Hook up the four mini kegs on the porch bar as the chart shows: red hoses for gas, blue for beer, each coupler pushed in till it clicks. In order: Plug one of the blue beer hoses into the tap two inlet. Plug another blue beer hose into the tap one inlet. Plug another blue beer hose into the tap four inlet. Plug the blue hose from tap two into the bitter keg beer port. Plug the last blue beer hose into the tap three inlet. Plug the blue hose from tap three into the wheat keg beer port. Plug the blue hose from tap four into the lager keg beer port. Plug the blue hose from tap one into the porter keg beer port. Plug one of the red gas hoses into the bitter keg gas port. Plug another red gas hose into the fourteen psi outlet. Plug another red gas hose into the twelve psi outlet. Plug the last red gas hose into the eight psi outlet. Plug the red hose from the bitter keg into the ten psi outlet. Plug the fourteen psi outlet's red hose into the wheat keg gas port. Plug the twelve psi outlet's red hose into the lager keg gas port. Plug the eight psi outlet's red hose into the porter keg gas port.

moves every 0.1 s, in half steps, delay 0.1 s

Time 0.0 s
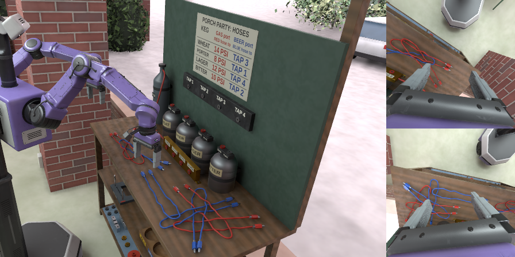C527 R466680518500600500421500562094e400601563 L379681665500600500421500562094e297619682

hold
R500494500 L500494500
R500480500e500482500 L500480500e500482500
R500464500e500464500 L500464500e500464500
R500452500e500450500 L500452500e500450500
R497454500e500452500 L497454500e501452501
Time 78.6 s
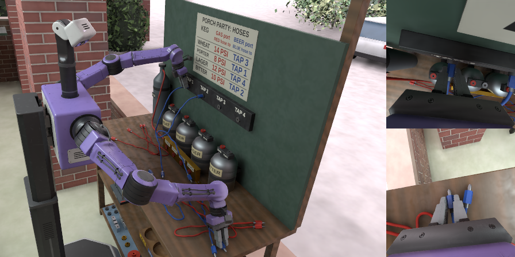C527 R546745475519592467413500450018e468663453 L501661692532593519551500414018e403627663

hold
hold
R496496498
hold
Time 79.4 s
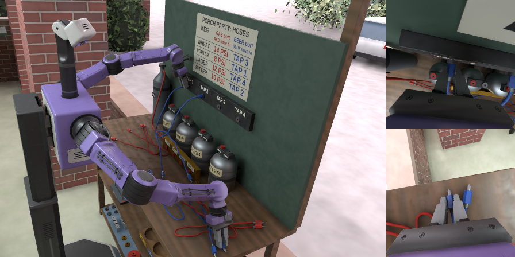C527 R546745475519592467413500450018e468662453 L501661692532593519551500414018e403627662

L493500498
R500500500
R497496500 L499498499
R486466499 L488470487500496500500
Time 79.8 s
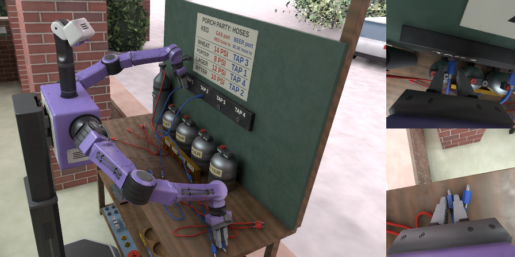C527 R545744475519592467413500450018e468662453 L500661692531593518551500414031e403627663

R472430498500496500500 L473442470499492499500
R457396503500486500500 L457440434496480496500
R451378511500474500500 L448464399492470491500
R445366525501458501500 L452516377488460489500
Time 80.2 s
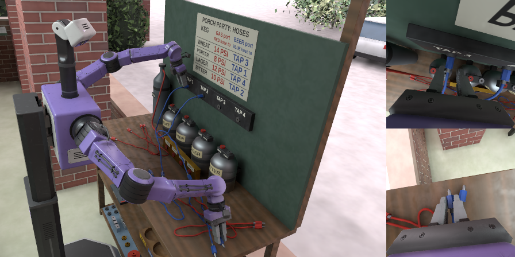C527 R544739474520592467414501449018e465658450 L499657689531593519553499415031e399623664

R444358539500444503500 L462564368485456489500
R442352549500432503500e427428458 L472600367484456491500
R443350556499424501500 L476618368482456492500
R444350563499420501500 L475622370482456492500e506552516
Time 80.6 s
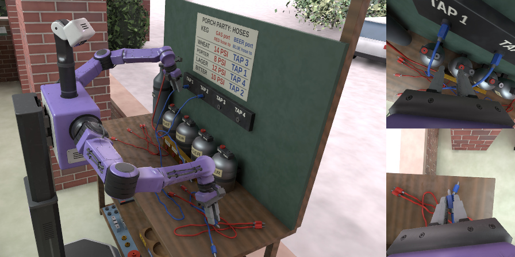C527 R534715479528592474430501428018e455648442 L491661669532592520571490430031e392624670

R448350574500420500500 L469620369479454492500
R454356587501418501500 L465616368478452493500
R460360600501418501500e503514500 L462614365476450494500
R468364612500418503500e532534509 L455610363476448497500
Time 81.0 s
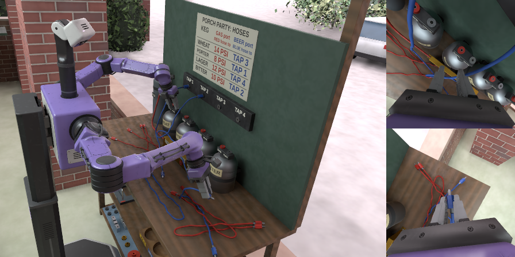C527 R526692490536592487466500406018e446640438 L487680648532593519585481451031e393631672

R474366617501418501500e560538525 L451606361476448500500
R475368622500418500500e578532540 L447602362480446505500
R478372622500420500500e590522553 L443598364487446509500
R493400621502438496500e593512565 L441596365495446515500
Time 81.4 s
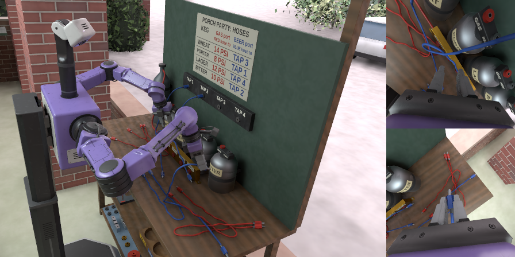C527 R522674505538593501503500400018e453645441 L481695630528594516594476475031e399639670

R517434619505460493500e592504570 L440596366503446521500e557522452
R541468630506476489500e592502582 L440596366511446528500e597540392
R557490642506484486500 L440594366517446531500
R565500657507486483500 L441592371522446531500
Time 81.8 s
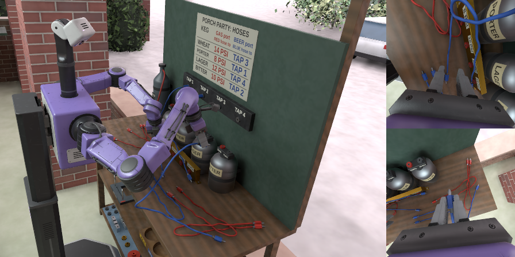C527 R522659523537592514534501406018e467647451 L472710609516597520598483504031e412644659

R569506664507488483500 L442590378525448528500
R569508667508488482500 L448588394526454523500
R569510667508488482500 L455580411520462517500
R567506665509486484500e554512626 L471558440514474509500
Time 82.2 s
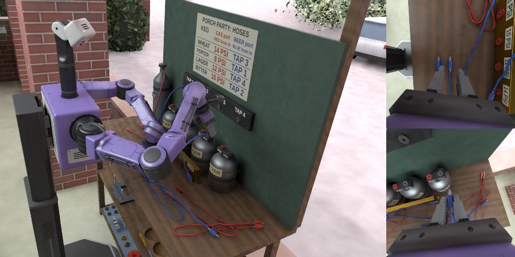C527 R533659550543588520542500409018e481647468 L462726587489593534594498534031e425653637

R566504658508486485500e545512631 L483532469507486505500
R572504637506490486500
R573504606505494490500 L497504497
R557504567
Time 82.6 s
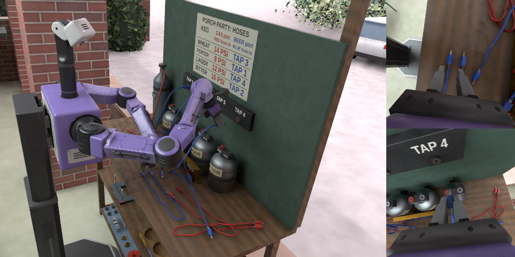C527 R544660574548584526548500412018e488648488 L459734580481591538590500545031e427658627

hold
hold
hold
R503500500
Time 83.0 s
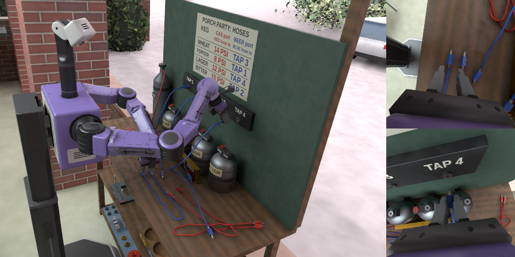C527 R551661582550582528549500413018e490648497 L459734580481591538589500545031e427658627

hold
hold
hold
hold
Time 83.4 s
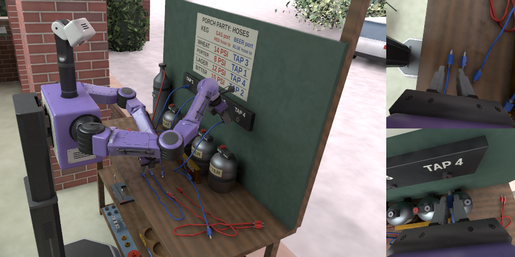C527 R551661583550582528549500413018e490648497 L459734580481591538590500545031e427658627

hold
hold
hold
hold
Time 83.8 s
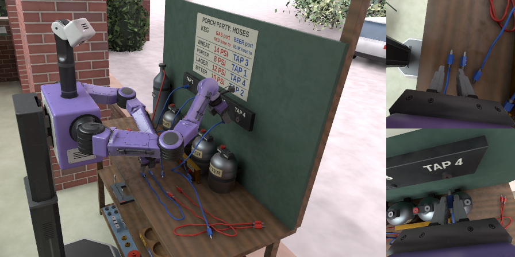C527 R551661582550582528549500413018e490648497 L459734580481591538590500545031e427658627

hold
hold
hold
hold
